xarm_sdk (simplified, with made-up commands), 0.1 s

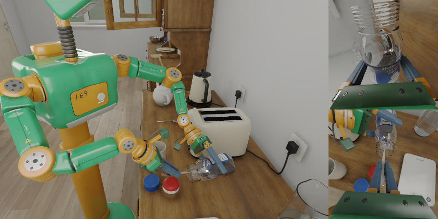R 436 89 921, 35 56 -75, 84 -54 -1, 10. L 537 208 889, 84 -24 -48, -42 26 -87, 73. Camera 692 -283 1419, -56 67 -49, 77 64 1
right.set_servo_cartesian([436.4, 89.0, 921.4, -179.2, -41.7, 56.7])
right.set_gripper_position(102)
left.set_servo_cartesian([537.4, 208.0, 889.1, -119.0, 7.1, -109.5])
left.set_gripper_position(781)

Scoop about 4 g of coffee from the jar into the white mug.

right.set_servo_cartesian([446.5, 106.7, 923.0, -179.5, -40.5, 56.3])
right.set_gripper_position(2)
left.set_servo_cartesian([536.9, 207.5, 890.5, -118.9, 7.1, -109.6])
left.set_gripper_position(677)
